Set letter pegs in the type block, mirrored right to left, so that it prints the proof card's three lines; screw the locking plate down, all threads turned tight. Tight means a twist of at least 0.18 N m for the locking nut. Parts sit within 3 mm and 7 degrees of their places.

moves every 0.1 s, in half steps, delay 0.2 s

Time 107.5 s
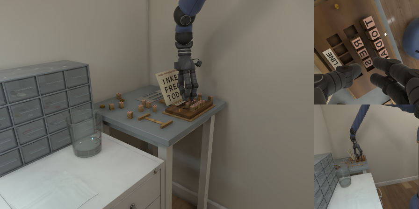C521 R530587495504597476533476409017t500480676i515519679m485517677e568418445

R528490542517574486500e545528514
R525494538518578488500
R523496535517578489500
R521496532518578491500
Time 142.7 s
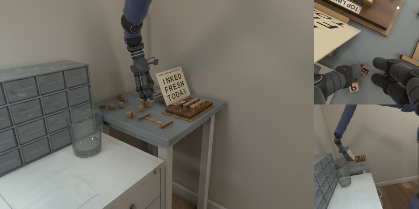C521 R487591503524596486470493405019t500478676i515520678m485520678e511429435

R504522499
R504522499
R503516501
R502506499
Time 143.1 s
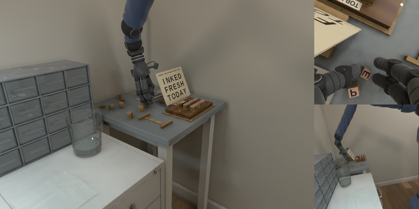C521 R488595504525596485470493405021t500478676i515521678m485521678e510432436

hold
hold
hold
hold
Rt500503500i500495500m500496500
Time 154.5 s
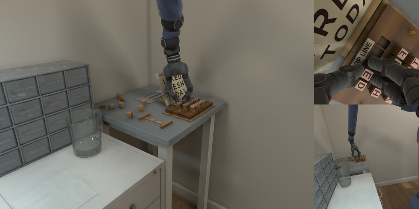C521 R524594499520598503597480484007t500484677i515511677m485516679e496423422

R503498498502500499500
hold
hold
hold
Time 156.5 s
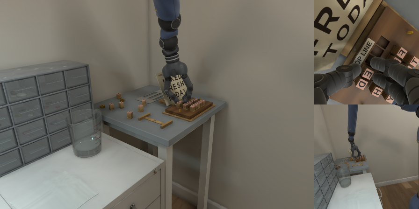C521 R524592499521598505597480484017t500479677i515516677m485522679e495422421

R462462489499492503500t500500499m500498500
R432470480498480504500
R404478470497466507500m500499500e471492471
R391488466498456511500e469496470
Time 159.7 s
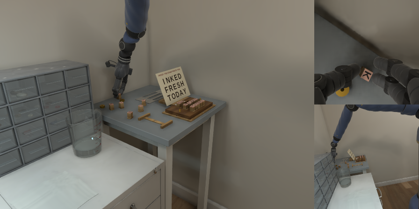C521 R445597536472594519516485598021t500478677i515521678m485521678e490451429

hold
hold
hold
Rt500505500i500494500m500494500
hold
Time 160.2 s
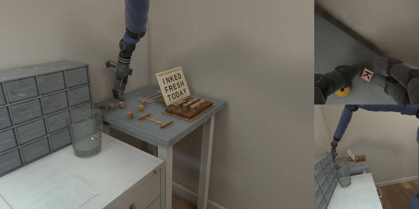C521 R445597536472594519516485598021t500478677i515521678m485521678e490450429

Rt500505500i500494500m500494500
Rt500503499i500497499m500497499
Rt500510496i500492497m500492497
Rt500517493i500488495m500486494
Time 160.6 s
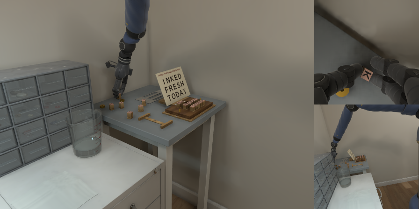C521 R445597536472594519516485598011t500482677i515515678m485516679e490450429

R502494499t500516493i500489495m500485494
R502486499i500493497m500483493
R506472491500502500500t500510496i500498500m500485495
R514456481498504501500t500508497i500501501m500486495
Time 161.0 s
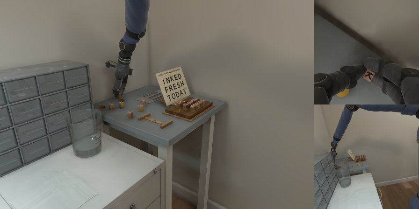C521 R445596536472594519516485598001t500487675i515504673m485517679e490450429

R533448459494512499500t500507497i500502501m500487495
R557450434489526495500t500506498i500503501
R573460414486538493500t500504498i500503501m500489496e484436461
R578474408483544492500i500503501e486446464
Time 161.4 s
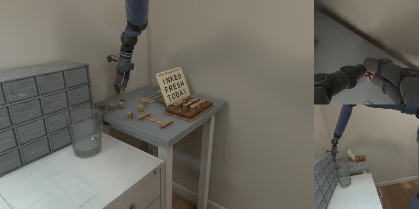C521 R450588530474595519522487597002t500487675i515504674m485517679e488442424

R581486406482550490500t500504498i500503501
R581492408482556488500i500501501m500488496
R580494411484560487500t500507498i500499500m500487495
R582496414486560486500t500508497m500487495
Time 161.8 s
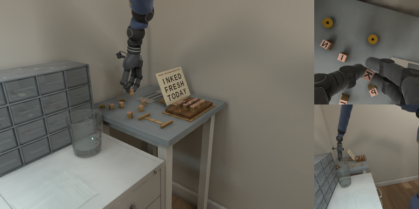C521 R466583511484598515553495585005t500485675i515507675m485517679e484426414

R589496420487562484500e502478484
R597496429489562483500m500489496e503484491
R605496448491560482500t500506498e509492503
R611496472493560483500i500501500e518502519
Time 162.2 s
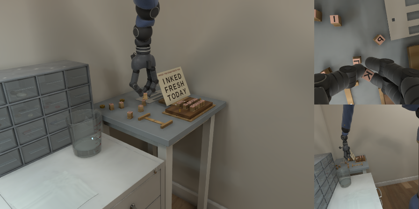C521 R485583493499600510584496554004t500485676i515507675m485516679e485415408

R614498506497558481500t500505498m500490496
R613498540500554481500
R602500560499548484500i500501501m500489496
R590502568501538487500
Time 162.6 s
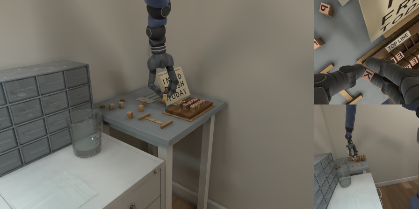C521 R508583490514599503598485515004t500485676i515507675m485516679e488413409

R574508557502526489500
R554512541503516493500
R533510524502508496500
R515504509
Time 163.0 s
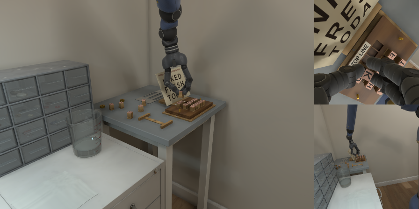C521 R525585503523597499597477490005t500485676i515508676m485516679e496419419

R506498501
Rt500505499m500490497
Rt500504499
R502504499i500501500m500490496
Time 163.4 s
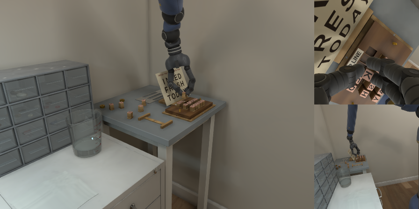C521 R528586505524597499596476487005t500485676i515508676m485516679e497422422

R501518497498500497500m500492496
R501524494t500503499i500502501m500493497
R498524494i500502501
R500518493m500492497
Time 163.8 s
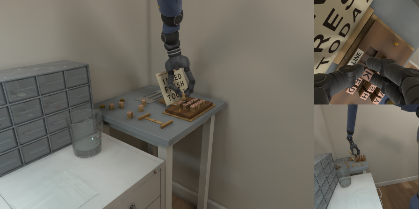C521 R528589505525597498596474488006t500484677i515509676m485516678e497424423

R502512496
hold
R503500501
R502498503
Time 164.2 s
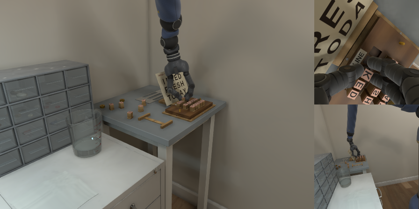C521 R528593505526597498596474488007t500484677i515510677m485516678e497426424

R502498503e499522510
R501498502503500498500
R499500496511498495500
R499498491516498495500
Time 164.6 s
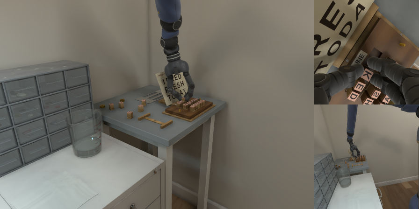C521 R528593505526597498596474488007t500484677i515510677m485516678e497427425

R500498488517498493500
R499500491519500492500
R499500491519500492500
R499500491516498495500
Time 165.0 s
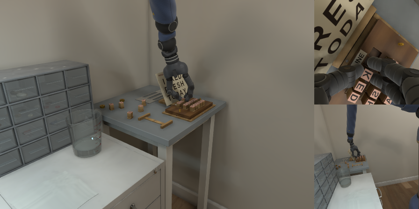C521 R527593504530595509595471486007t500484677i515510677m485516678e491427420

Rt500505498i500499500m500493498
R503496498502500499500
hold
hold
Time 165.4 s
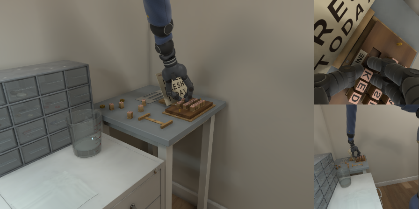C521 R527593503533593517594470483007t500484677i515510677m485516678e486426416

Rt500502499m500496499
Rt500499500m500499500
Rt500498500i500502500m500501500
Rt500497500i500504500m500503500
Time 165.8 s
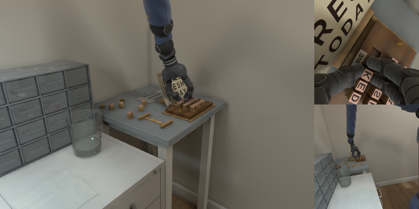C521 R527593503533593517594469483007t500483677i515509677m485516679e486426416

Rt500497500i500505500m500504500
Rt500497500
Rt500499500i500504501
hold
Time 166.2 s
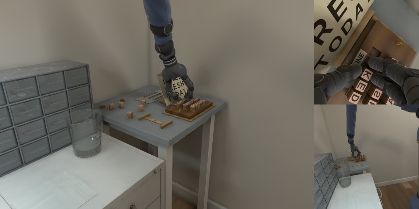C521 R527593503533593517594469483014t500480677i515513677m485519679e486426416

Ri500502500
Ri500502500
R500494500i500502500m500499499
R500490500
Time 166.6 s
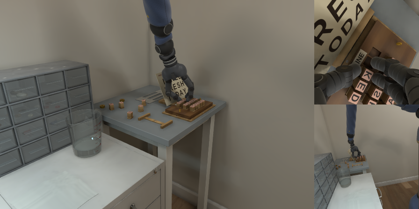C521 R527593503533593517594469483017t500479677i515516677m485520679e486426416

R500484500i500502501
R502476499
R496466493501504502500i500501500
R487458480502510503500
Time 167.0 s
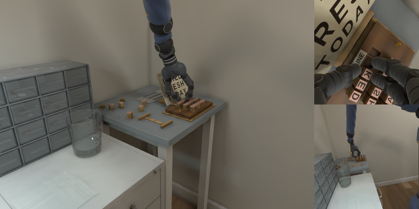C521 R527591503533593517594469483017t500479677i515518678m485519678e486425415

R471462459508528509500
R456474440513552516500
R448486436516568521500e532458501
R445496443517576522500e539468512
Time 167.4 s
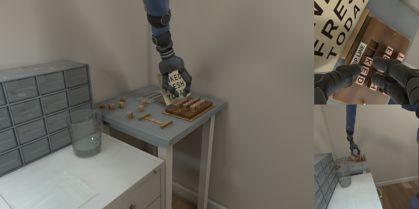C521 R520584496530594515590477462018t500479677i515519678m485519678e488414410

R441502455515580523500e549476523
R440502470513580523500
R440500482512582521500
R440500489510584519500
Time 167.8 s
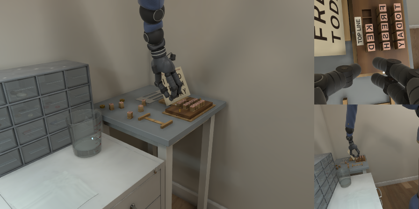C521 R509584486523597512562495421018t500479677i515519678m485519678e495407411

R440500496508582519500
R441500501508584519500e552516547
R443500504507584517500e547524546
R444500506504584517500e551530548
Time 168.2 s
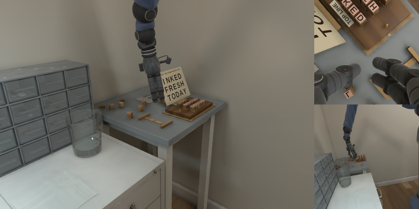C521 R495584485515599506504506400018t500479677i515519678m485519678e509404419

R442500510501584516500e552534550
R444500510500584514500
R444500513499584513500
R442500514496586512500
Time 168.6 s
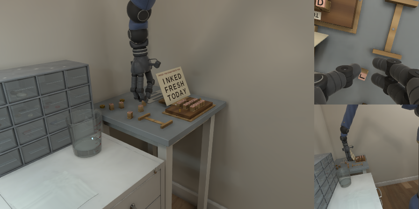C521 R482585486506600501444504417018t500479677i515519678m485519678e520408427

R441500515495584511500
R439502516495584511500
R434502517492584510500
R431502519489582509500e513572537
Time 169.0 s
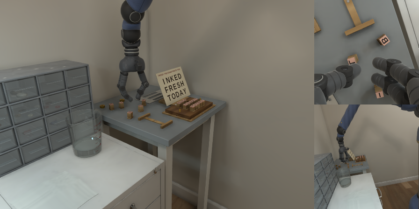C521 R467586490497600496404496474018t500479677i515519678m485519678e532418439

R427504520488578508500
R424506519489574505500
R427510517491558504500
R444514513494538502500
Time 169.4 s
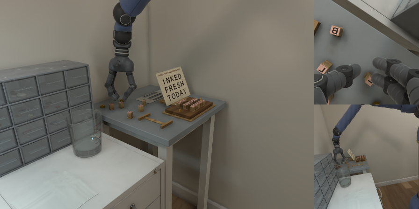C521 R453587494489599492404492526018t500479677i515519678m485519678e535428444

R465510509497520502500
R486502504
hold
hold
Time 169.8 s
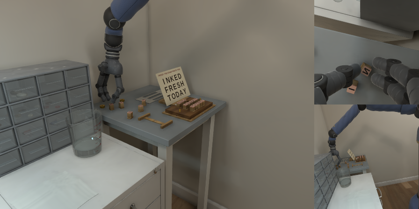C521 R442590497486598490413493550018t500479677i515519678m485519678e533440447

R503496498
hold
R502500499t500498500i500502500m500502500
R503514501
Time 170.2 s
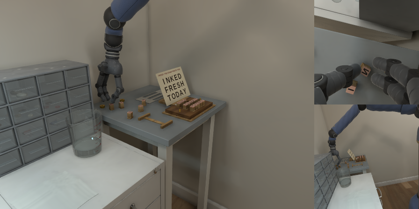C521 R442589497486598490413492549018t500479677i515519678m485519678e533440447

R506528501
R506532501
R504524499
R502512499
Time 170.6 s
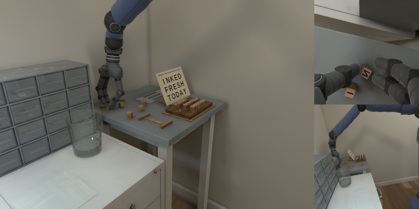C521 R442595497486598490413492549021t500477677i515521678m485521678e532444448

hold
hold
hold
hold
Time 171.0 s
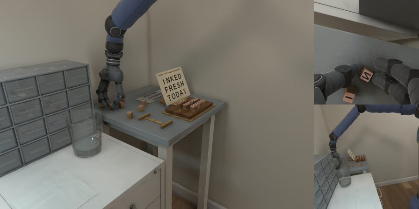C521 R442597497486598490413492549021t500477677i515521678m485521678e531445448

hold
Rt500506500i500495500m500495500
R503496498
Rt500506500
Rt500501500i500499500m500499500
Rt500509496i500494498m500493498
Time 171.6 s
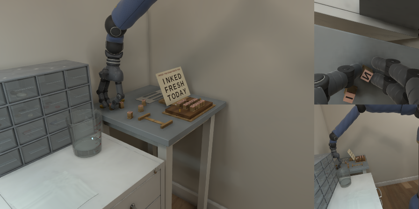C521 R442597497486598490413492549013t500482677i515517678m485517678e531445448

Rt500517492i500488495m500486495
R502492499t500520490i500486494m500483493
R502486499t500515493i500491496
R512474492503498501500t500513494i500496499m500481492
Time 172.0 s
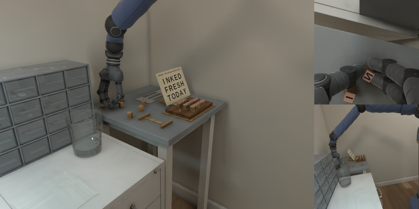C521 R442597497486598490413492549004t500487675i515508675m485518678e531445448

R528462481503492501500t500511495i500499500
R551458469503474501500t500511496i500500501m500482493
R574464456504448499500t500510497i500501501m500483494
R584472449506430501500t500509497i500501501m500484494e506432477
